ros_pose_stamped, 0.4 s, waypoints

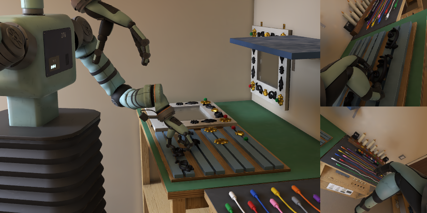R 398 -395 394, 0 0 -100, 100 0 0, 81, tips 13 -10 103, 18 89 104, 3 90 105. L 428 89 25, -2 1 -100, -97 23 2, 17, tips 14 -19 91, 14 -59 91, 5 -38 52. Base. Camera 638 -1148 495, -21 95 -24, 98 21 -3
right_pose: {position: {x: 0.3980, y: -0.3954, z: 0.3939}, orientation: {x: -0.708, y: -0.706, z: -0.002, w: 0.000}}
right_gripper: {position: 0.0806}
right_thumb: {thumb_x: 0.0126, thumb_y: -0.0103, thumb_z: 0.1033}
right_index: {index_x: 0.0178, index_y: 0.0890, index_z: 0.1043}
right_middle: {middle_x: 0.0034, middle_y: 0.0896, middle_z: 0.1053}
left_pose: {position: {x: 0.4282, y: 0.0892, z: 0.0251}, orientation: {x: 0.619, y: -0.785, z: -0.007, w: 0.005}}
left_gripper: {position: 0.0170}
left_thumb: {thumb_x: 0.0138, thumb_y: -0.0185, thumb_z: 0.0909}
left_index: {index_x: 0.0140, index_y: -0.0585, index_z: 0.0914}
left_middle: {middle_x: 0.0052, middle_y: -0.0377, middle_z: 0.0524}
base: {forward: 0.0000, left: 0.0000, turn_left: 0.000}

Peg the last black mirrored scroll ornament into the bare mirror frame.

right_pose: {position: {x: 0.3980, y: -0.3960, z: 0.3937}, orientation: {x: -0.708, y: -0.706, z: -0.002, w: 0.000}}
left_pose: {position: {x: 0.4172, y: 0.1164, z: 0.0587}, orientation: {x: 0.548, y: -0.837, z: -0.009, w: 0.004}}
left_gripper: {position: 0.0019}
left_thumb: {thumb_x: 0.0146, thumb_y: -0.0297, thumb_z: 0.0866}
left_index: {index_x: 0.0160, index_y: -0.0475, index_z: 0.0874}
left_middle: {middle_x: 0.0052, middle_y: -0.0378, middle_z: 0.0523}
base: {forward: 0.0000, left: -0.0001, turn_left: 0.000}
